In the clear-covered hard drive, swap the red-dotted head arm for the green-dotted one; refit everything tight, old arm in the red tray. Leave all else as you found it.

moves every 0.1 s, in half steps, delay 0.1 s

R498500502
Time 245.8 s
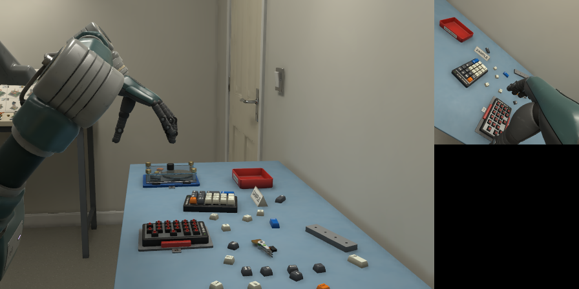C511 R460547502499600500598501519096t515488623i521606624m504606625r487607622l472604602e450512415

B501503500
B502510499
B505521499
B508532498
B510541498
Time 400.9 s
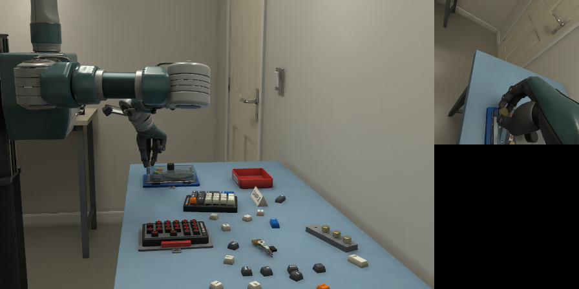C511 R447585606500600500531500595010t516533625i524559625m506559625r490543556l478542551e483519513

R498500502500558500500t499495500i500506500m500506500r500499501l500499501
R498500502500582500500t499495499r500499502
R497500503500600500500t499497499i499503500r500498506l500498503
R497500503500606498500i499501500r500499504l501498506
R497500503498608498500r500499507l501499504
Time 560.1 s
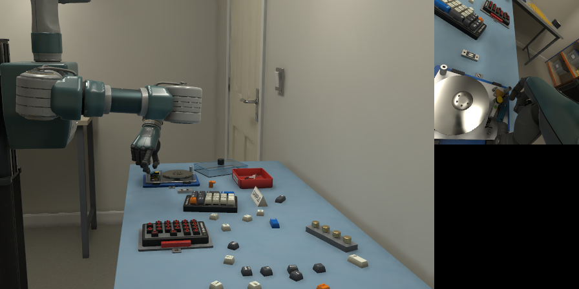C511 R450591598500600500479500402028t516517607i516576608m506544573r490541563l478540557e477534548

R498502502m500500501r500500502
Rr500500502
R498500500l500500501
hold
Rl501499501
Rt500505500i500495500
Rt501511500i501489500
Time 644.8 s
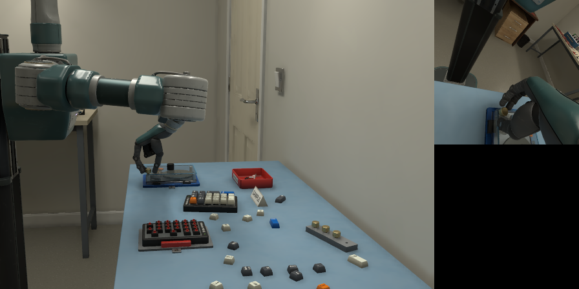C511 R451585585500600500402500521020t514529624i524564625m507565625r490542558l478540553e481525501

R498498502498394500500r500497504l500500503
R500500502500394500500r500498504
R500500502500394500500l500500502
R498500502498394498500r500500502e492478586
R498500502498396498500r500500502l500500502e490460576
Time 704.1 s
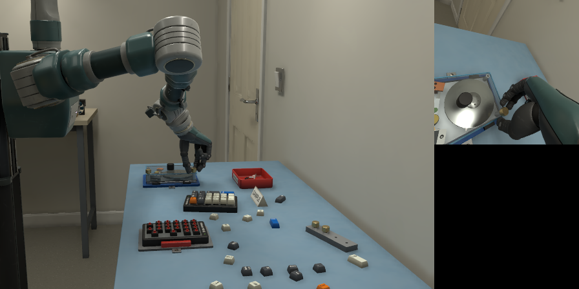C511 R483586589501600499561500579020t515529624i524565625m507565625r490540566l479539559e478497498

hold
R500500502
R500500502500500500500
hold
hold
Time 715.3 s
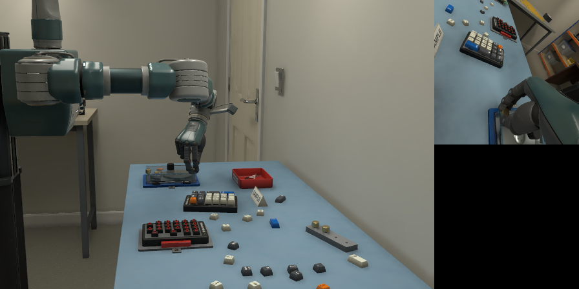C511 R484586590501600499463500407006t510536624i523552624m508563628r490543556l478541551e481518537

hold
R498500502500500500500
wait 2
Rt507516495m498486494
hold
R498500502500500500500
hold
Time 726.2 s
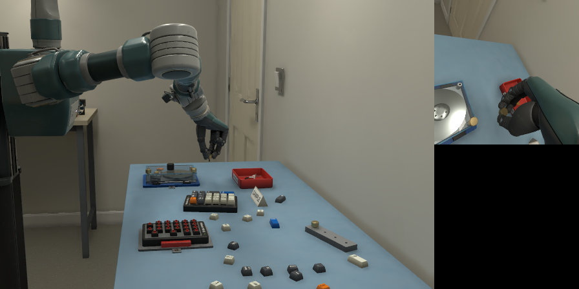C511 R493575592500600500567500574008t516535624i524557625m507558626r490543556l478542551e478501493

R442506590500478500500
R461522559500486500500
R480534528500492500500
R492526507
hold
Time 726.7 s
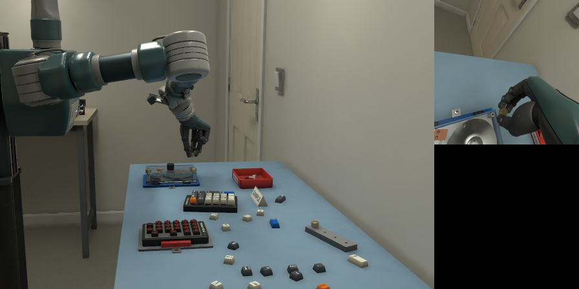C511 R481579611500600500554500584008t516535624i524557625m507558626r490543556l478542551e482504511

hold
hold
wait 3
R500500500
hold
R498500502
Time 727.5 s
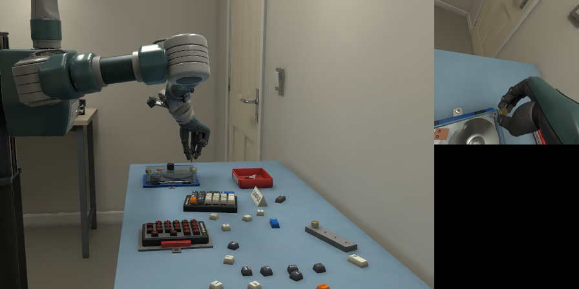C511 R481581611500600500554500584008t516535624i524557625m507558626r490543556l478542551e482505511

hold
hold
R495512505
R494522507
R495522505
R497512503
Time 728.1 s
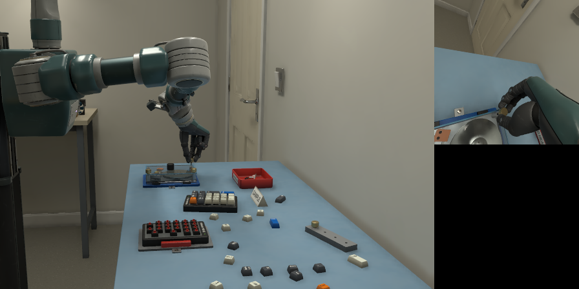C511 R480584611500600500554500584008t516535624i524557625m507558626r490543556l478542551e483507513

R498504502
hold
hold
R498500502500502500500
R498502502500504500500
R498502502500506500500
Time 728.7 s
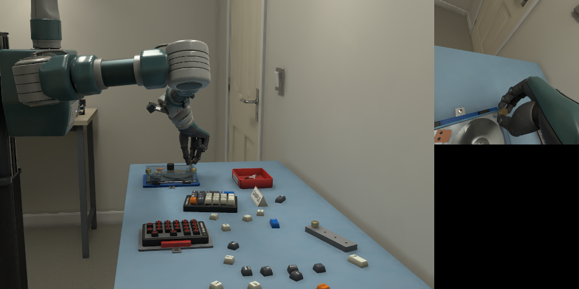C511 R480585611500600500555500583008t516534624i524557625m507557626r490543556l478542551e483508513

R498502502500508500500
R498502502500514500500
R498502502500524500500
R498502502500542500500
R497502503500560498500
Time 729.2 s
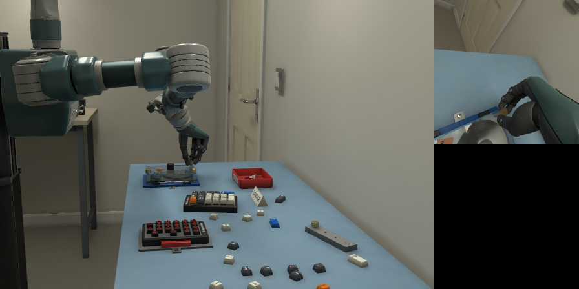C511 R480585611499600501571500570007t516534624i524557625m507557625r490543556l478542551e483510516

R497502503498580500500
R497502503498596500500
R497502503498604500500
R497502503500606498500
R499502504500606498500e480580577
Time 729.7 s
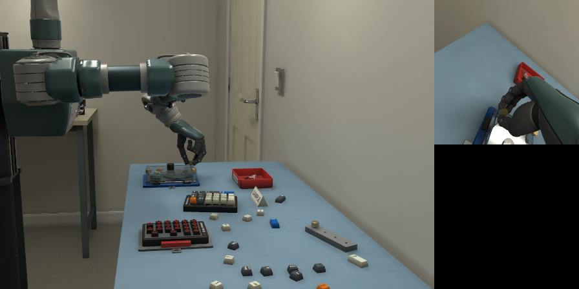C511 R480585611500600501600500492008t515534624i524556625m507557625r490543556l478542551e481517536

R499502504500604500500
R499502504500606500500e475530568
R499502504498606500500e474482572
R499500506498606500500e475464562
R501500504500606500500t504512496i499496498m499494497e479468553
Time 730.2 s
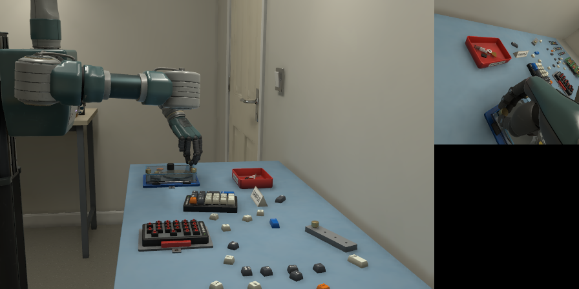C511 R479585611500600500557500418007t514534624i524556625m507558626r490543556l478542551e476525550

R501502504502606498500e482480537
R501500504502606498500e487498524
R502500502502606500500t504510497i498494498m500492497
R502500502502606500500
R502500502502606500500
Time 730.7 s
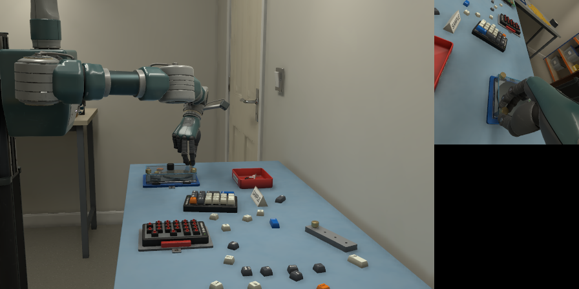C511 R480585612500600500455500411007t516536623i524558625m506559626r490543556l478542551e473524558

R500500502502606500500
R500500500502606498500e525512448
R500502500502606498500
R500500500502606500500
R500500500504606501500
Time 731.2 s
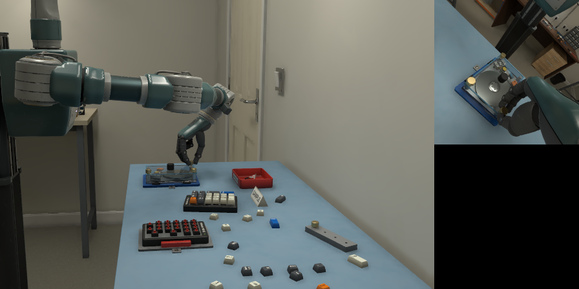C511 R480585612501600499403500477007t517536624i524559626m506558626r490543556l478542551e477527548

R500502500504606499500t500509497i498492497m499494497
R498502500502604498500
R498500502502596500500
R498500502504584501500
R498500502504562501500
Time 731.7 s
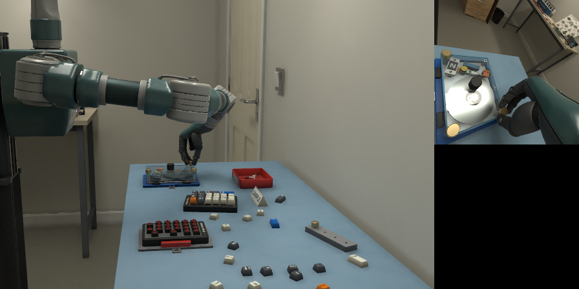C511 R480585611500600499423501564007t517535624i524558625m506556625r490543556l478542551e483529522

R498500502502540500500t500509497i499494498m500496498
R498500502500520500500t500507498i499495499m501497499
hold
Rt500508498
R498500502500500500500
Rt500506498i499496499m500497499
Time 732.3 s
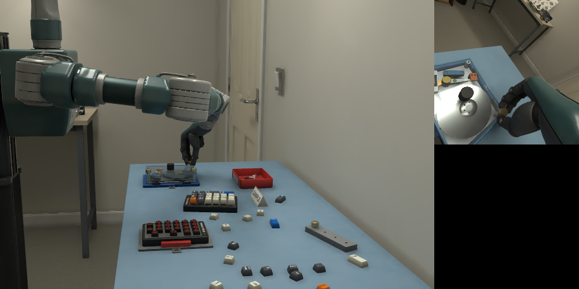C511 R480585611500600500442500582008t517534624i524557625m507557625r490543556l478542551e483527513

R498500502500498500500t500502500i500499500m500499500
R498500502500496500500t500499500i500501500m500501500
R498500502500490500500t500499500i500501500m500501500
R498498502500482500500t500498500i500502500m500502500
R498498502500464500500t500498500i500502500m500503500
R498498502498442498500t500495500i500506500m500507500r500499501l500499501
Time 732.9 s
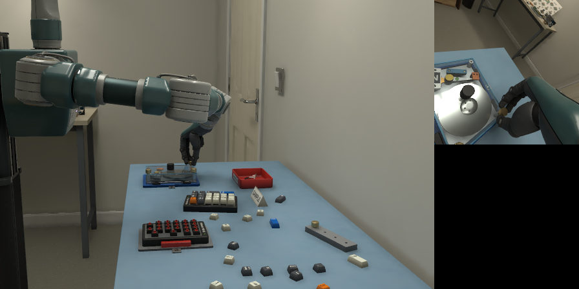C511 R480585611500600500434499575012t517532624i524560626m507559626r490543556l478542551e483528516

R499500504498420498500t499497500r500500503l500500503
R499500504498406500500m500504500r500498506l500499504
R499500504498400502500t499500500r500499504l501498506
R499498504498398500500r500497504
R497498503498398500500r500498503l500499502
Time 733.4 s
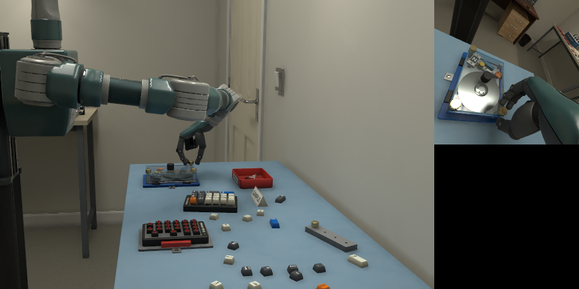C511 R480585612500600501400500504021t516529624i524565626m507565626r490541561l478540556e480528540

R498498502498398498500r500499503l500500502
R498498500498398498500r500500502
R498498500498396500500r500500502
R498500500498398500500r500500502
R498500500498398498500l501499501
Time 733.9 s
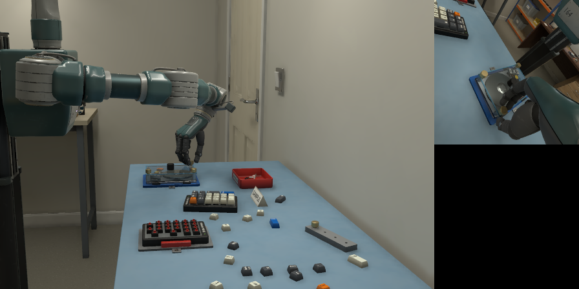C511 R480585612499600501439500421021t515529624i524565626m507565626r490540565l478540559e473523558

R498500498498398498500
R498498498498398500500
R497500497498398500500
R496500499500398500500
R496500499500400500500
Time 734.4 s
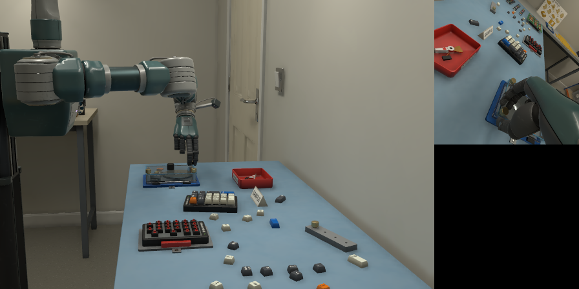C511 R480585612500600500520500402021t515529624i524565626m507565626r490540566l479539560e473516558

R497498497500400500500
R497498497498398502500
R497500497498398502500
R498500498500400500500e539578404
R498498498500400500500
